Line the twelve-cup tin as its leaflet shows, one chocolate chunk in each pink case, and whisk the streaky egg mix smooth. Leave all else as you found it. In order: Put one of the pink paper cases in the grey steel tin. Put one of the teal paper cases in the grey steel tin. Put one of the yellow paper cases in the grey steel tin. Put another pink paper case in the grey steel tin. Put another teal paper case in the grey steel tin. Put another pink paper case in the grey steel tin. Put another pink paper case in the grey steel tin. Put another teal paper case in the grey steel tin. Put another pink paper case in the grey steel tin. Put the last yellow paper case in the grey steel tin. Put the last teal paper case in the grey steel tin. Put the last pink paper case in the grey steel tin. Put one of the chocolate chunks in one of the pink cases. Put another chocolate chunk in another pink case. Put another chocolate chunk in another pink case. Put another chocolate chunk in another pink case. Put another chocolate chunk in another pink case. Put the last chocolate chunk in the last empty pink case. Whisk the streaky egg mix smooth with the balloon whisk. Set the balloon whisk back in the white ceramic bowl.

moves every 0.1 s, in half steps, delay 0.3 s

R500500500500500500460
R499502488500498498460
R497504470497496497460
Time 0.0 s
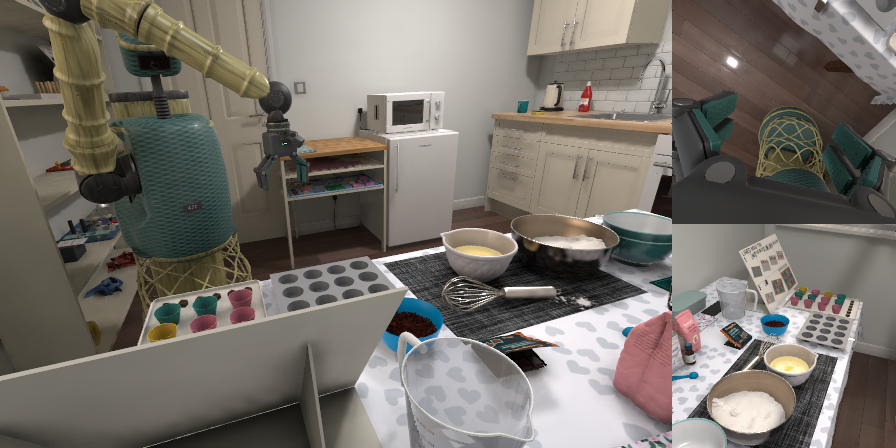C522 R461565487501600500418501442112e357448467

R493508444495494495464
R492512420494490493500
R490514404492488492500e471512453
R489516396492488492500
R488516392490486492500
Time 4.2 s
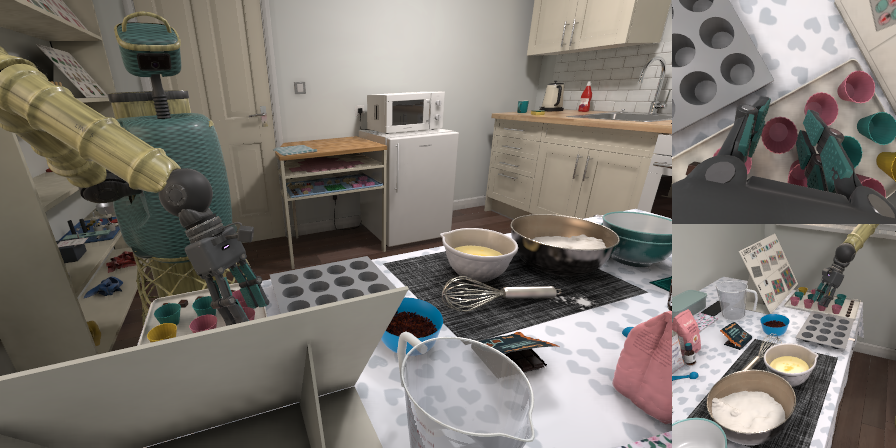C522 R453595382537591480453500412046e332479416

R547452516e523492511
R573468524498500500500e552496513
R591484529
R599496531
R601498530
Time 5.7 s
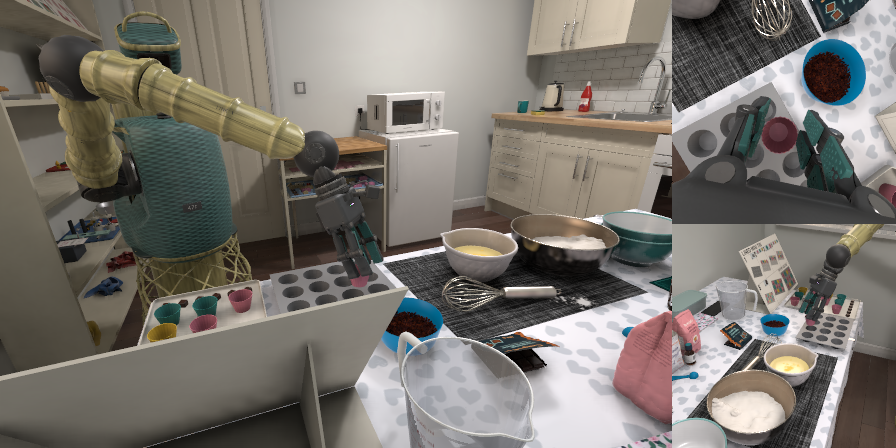C522 R512584400536591480452500412046e379490429

R509506502
hold
hold
hold
hold
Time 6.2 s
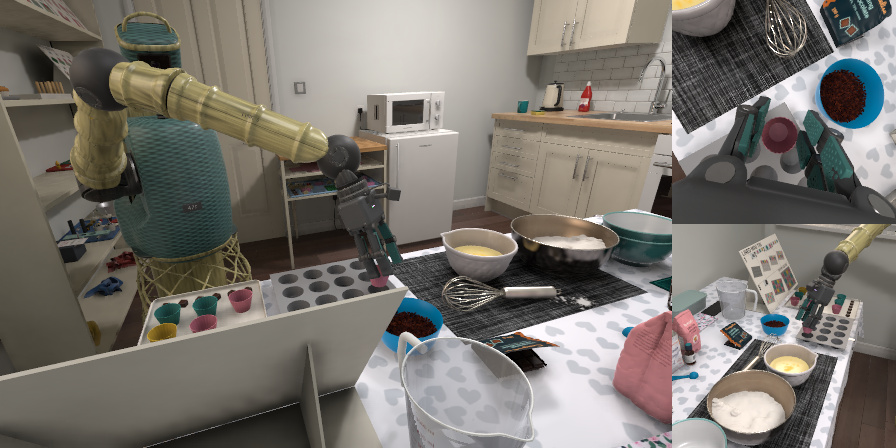C522 R520587403537591480452500412046e387494432

R498516500
R496534501
R498542502
R500534502500500500510
R500518502
R498506500
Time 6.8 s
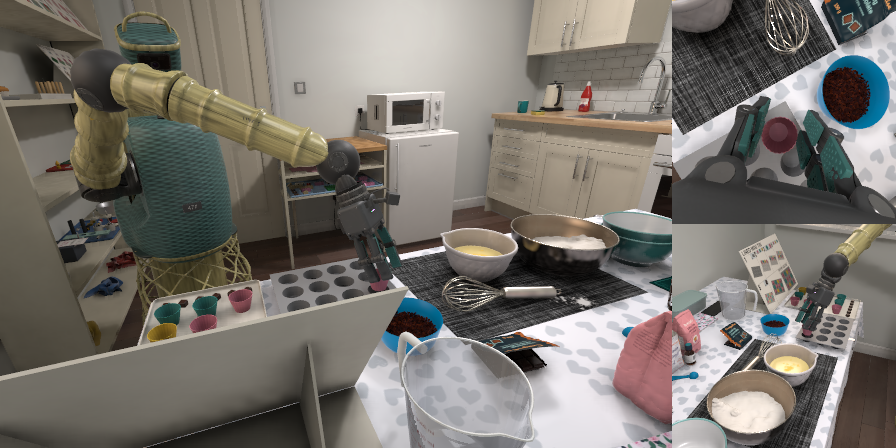C522 R520590403537591480452500412046e387495431

hold
R498496500
R494482499e488494494
R484468500e476484493
R454464496
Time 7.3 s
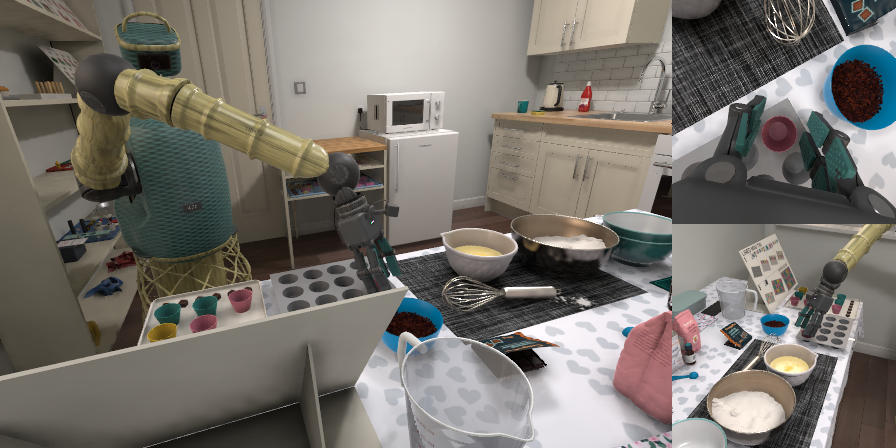C522 R520595403537591480452500412056e388497431

R426470492500500500503
R405482489500500500503
R395492487e413452479
R391496488e409458478
R389498488
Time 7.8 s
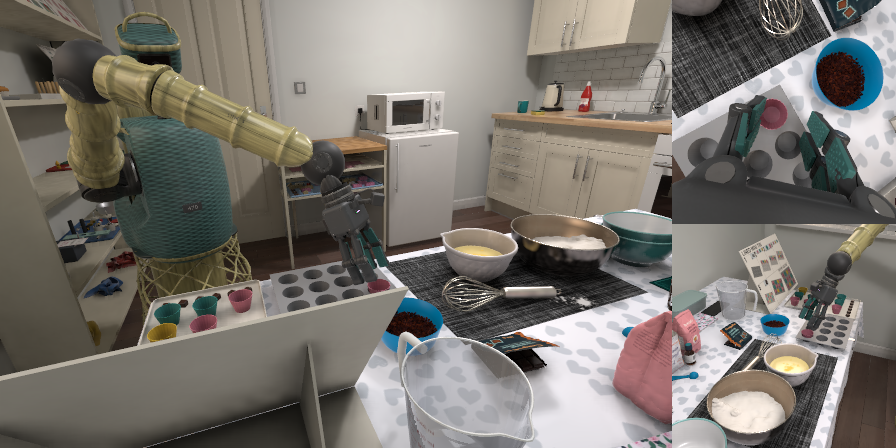C522 R510588402537591479452500412058e379489430

R391498490
R393498489e409470488
R391498488
R390500486
R391498488
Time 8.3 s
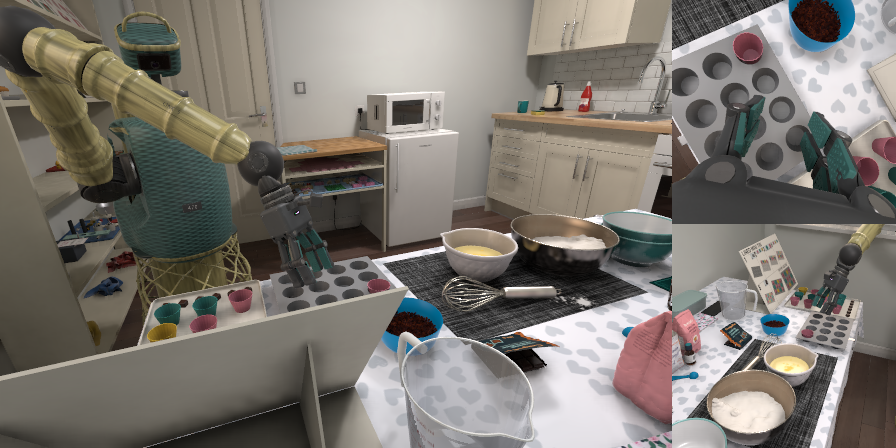C522 R481587399538590479452500412059e355476426

R391498490e402484492
R395498489502500502500e401492490
R403502489e413494495
R423504493e432496499
R443506494e451498499
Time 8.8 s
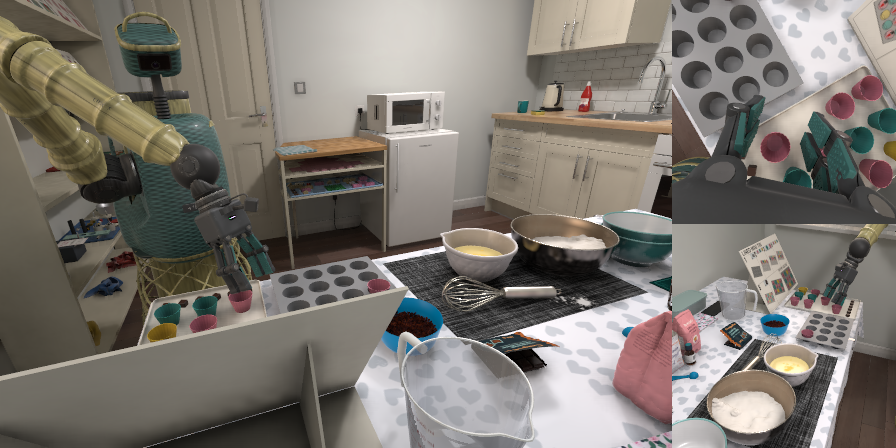C522 R451586396538590479453499412059e329469425

R464508496e471500498
R479508497
hold
R498500500
hold
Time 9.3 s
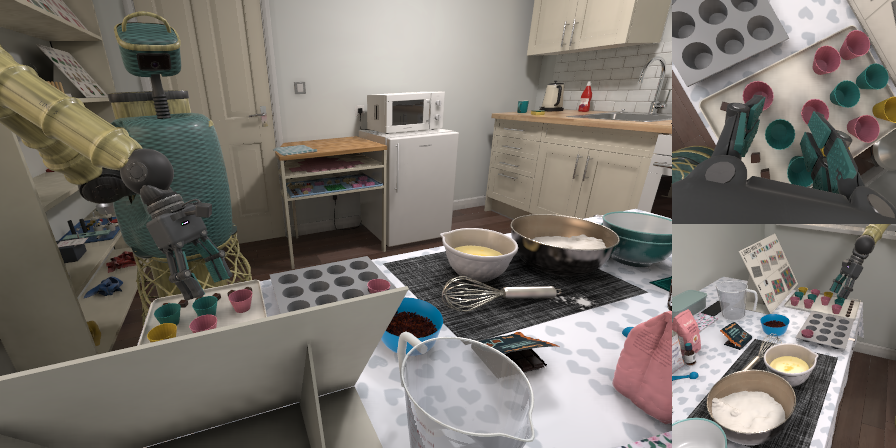C522 R432587393538590480453500412059e312468424

hold
R504514499
R507528496
R505532497
R502528500
R500516502
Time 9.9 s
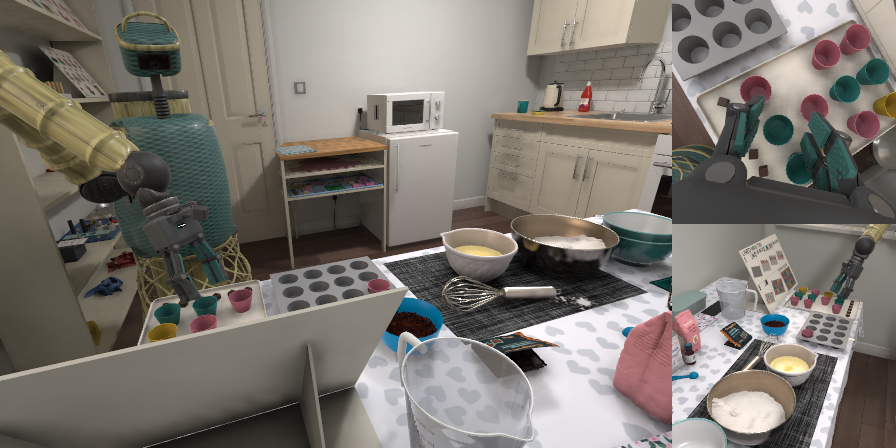C522 R431589393537591480453500412059e312468424

hold
hold
R500498500500500500485
R500500500
hold
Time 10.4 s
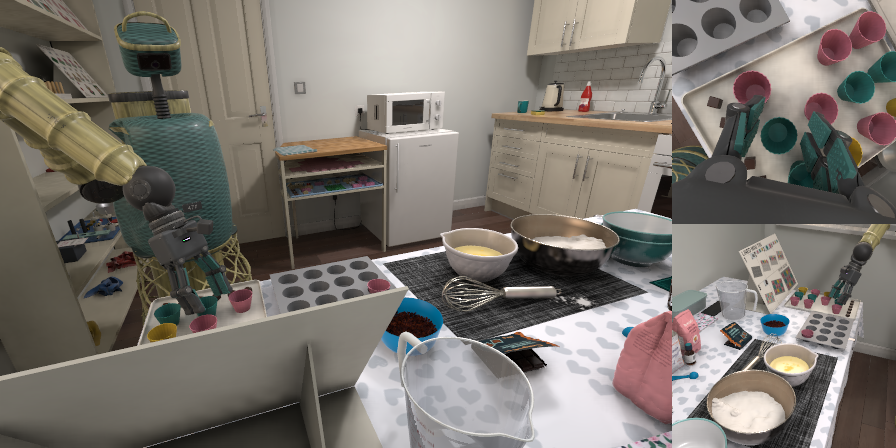C522 R431595393537591480453500412059e317469423

hold
R500498500
R502482502e487502499
R511462502e482498502
R530450504e499496504
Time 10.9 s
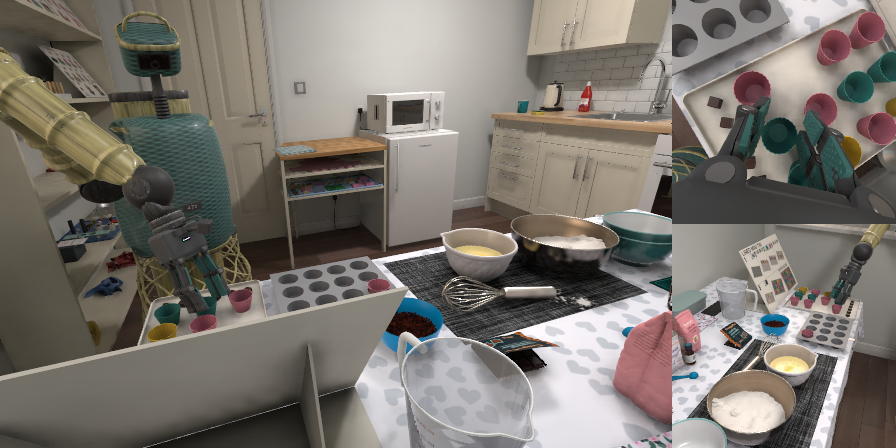C522 R431595393537591480453500412046e316469423

R555452506e523498503
R583470506e558504501
R602488506e584510499
R610496508e596514499
R611498510e597518501
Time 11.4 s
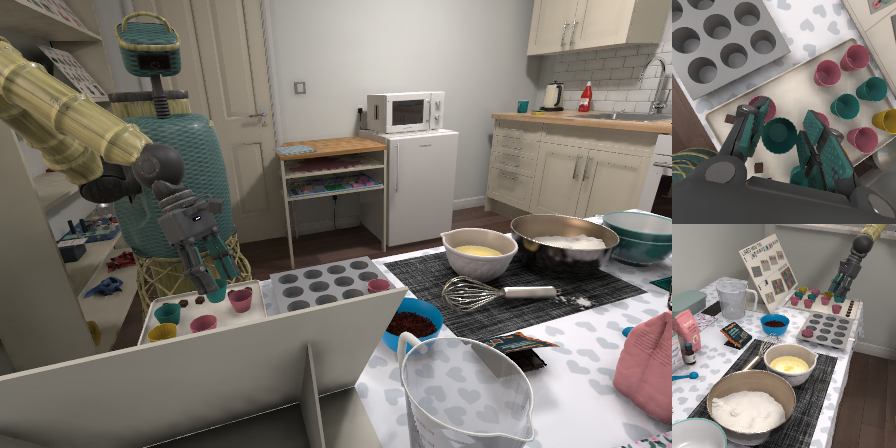C522 R440584393537591480453500412046e316468424

R611500510e595522503
R611502510e594526505
R611500510498500498500e590530508
R609500508
R607500509
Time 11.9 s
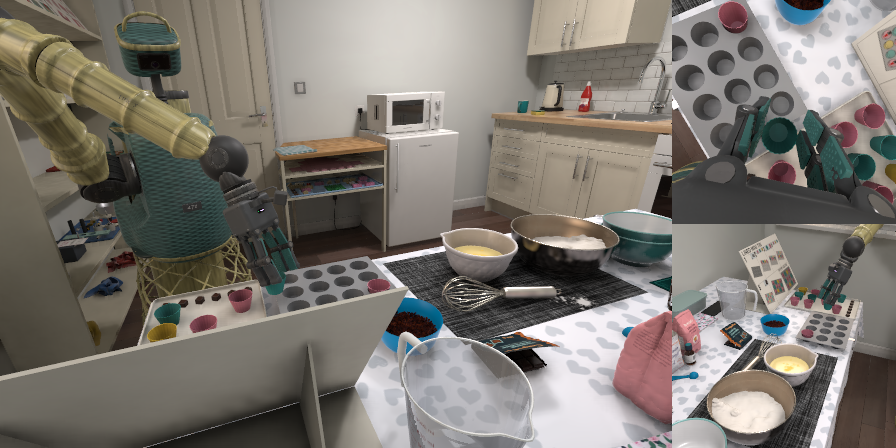C522 R470584396536591481452500412046e342473424

R598502508
R579508507
R558512503e546530502
R535510502e526522498
R518510500e516512500
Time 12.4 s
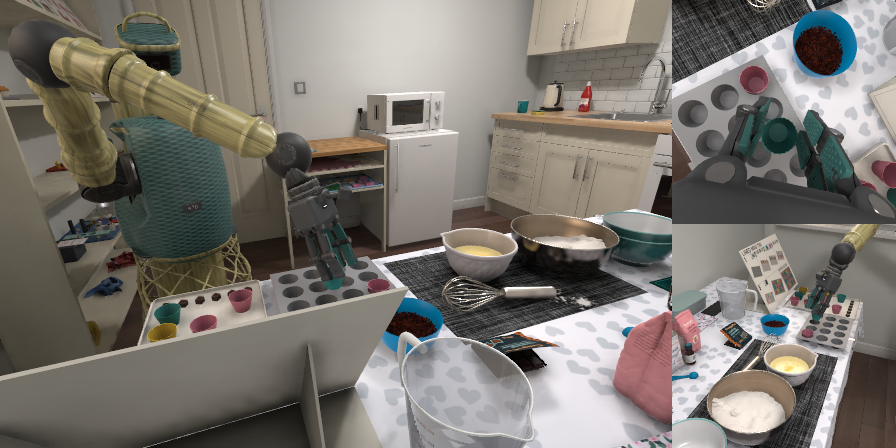C522 R499584399536591480452500412046e367482427

R508504500e507504503
hold
hold
hold
R502518500
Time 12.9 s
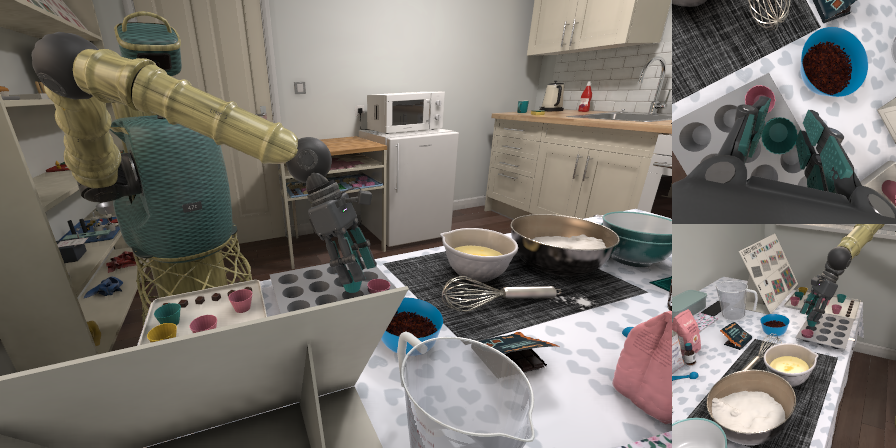C522 R506587399537591480452500412046e375488427

R504534499
R504540501
R500532502500498500510
R498518502
hold
